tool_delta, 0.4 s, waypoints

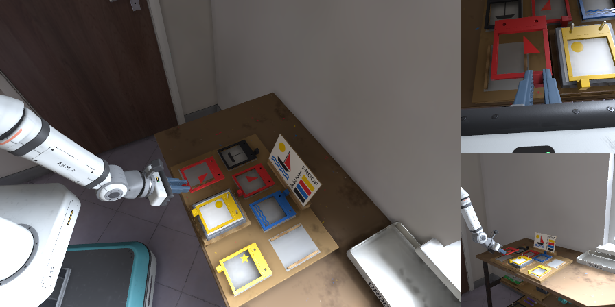R -146 682 376, 66 68 33, 45 0 -89, 13. Base. Camera 1548, 0 81 59, 100 0 0

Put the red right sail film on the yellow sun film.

R504587495500500500487 B500500500
